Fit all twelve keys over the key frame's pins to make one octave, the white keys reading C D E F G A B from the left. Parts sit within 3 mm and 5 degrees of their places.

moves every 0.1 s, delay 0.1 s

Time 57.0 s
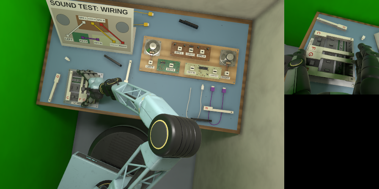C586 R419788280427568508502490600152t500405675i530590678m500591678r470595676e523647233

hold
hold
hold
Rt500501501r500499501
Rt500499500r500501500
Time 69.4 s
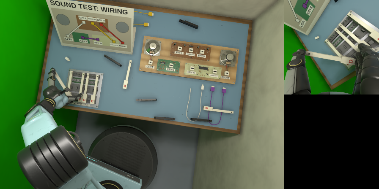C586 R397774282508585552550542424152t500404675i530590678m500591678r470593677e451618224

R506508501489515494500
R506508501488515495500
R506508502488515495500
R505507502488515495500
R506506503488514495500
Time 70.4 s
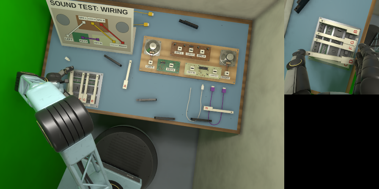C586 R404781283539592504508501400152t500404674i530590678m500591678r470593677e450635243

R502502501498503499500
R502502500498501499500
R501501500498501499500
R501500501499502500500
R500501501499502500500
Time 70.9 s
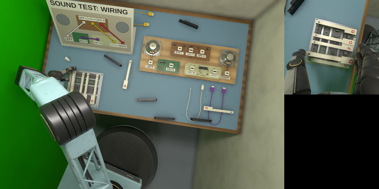C586 R405782283540591497502495400152t500404674i530590678m500591678r470593677e451639246

hold
hold
hold
R501502499500499499500
R502504499499499499500
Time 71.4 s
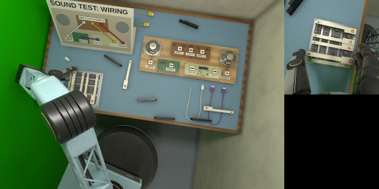C586 R405783284540591495500495400152t500404674i530590678m500591678r470593677e451639247

R501504499
R501503500
R500503500
R500503500
R500504500
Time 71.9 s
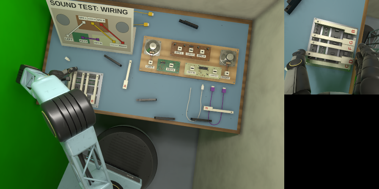C586 R405785283541591495501494400152t500404674i530590678m500591678r470593677e450641248

R500505500
R500506500
R501506500
R501505499
R500505499
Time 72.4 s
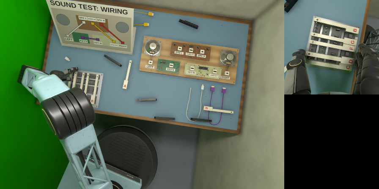C586 R406787284541591495501494400152t500404674i530590678m500591678r470593677e449643249

R500504500
R500504500
hold
hold
hold
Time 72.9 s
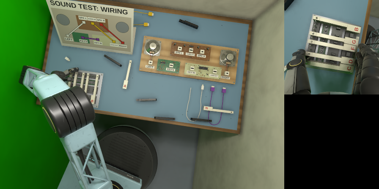C586 R405790284541591495501494400152t500404674i530590678m500591678r470593677e449644250

Rt500501501r500498501
Rt500500499r500501500
Ri500501500m500501500
Rt500499499i500501499m500501499r500501499
Rt500498499i500502499m500502499
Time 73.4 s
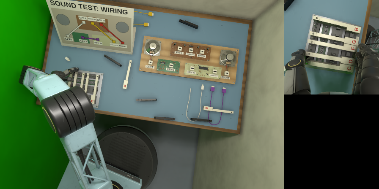C586 R405790284541591495501494400152t500404674i530591678m500592678r470594677e449644250

Rt500498499i500502499r500501499
Rt500496498i500506497m500506497r500505497
Rt500494496i500509495m500508495r500507496
Ri500508495m500508495r500506496
hold
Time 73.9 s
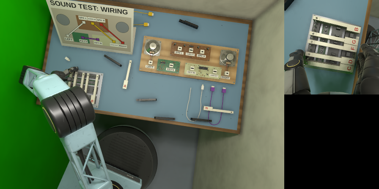C586 R405790284541591495501494400152t500399671i530598674m500598674r470600673e449644250

hold
hold
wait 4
R500497500
R500492500
R503488499500499500500
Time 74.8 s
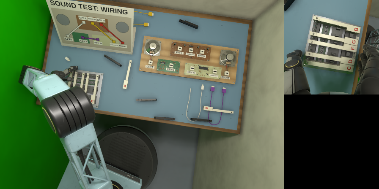C586 R405789284541591495501494400152t500396669i530601672m500602672r470602672e449644250

R506487498500498499500
R514488497500497497500
R525490496500494494500
R537493494500491491500
R547497492501489489500
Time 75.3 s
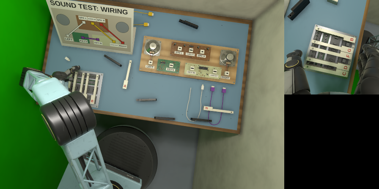C586 R414783282547588498508493401152t500396669i530601672m500602672r470602672e451638246

R552500490502488488500
R554501490502488488500
R554500490503488488500
R554500491503487488500
R554500491503487489500e505493494
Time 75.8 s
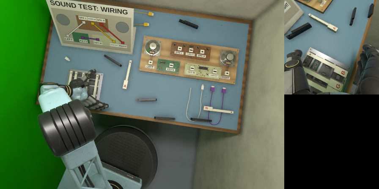C586 R442782278563577514529493405152t500396669i530601672m500602672r470602672e453632240

R555501493504487490500e508495496
R556501497504487490500
R555501502504487491500
R554501507504487492500
R555501512504487494500
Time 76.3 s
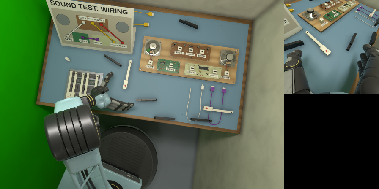C586 R472782277569564535550492414152t500396669i530601672m500602672r470602672e458629238

R554500514504487495500
R555500512503488496500
R543501508502491497500
R521501503
hold
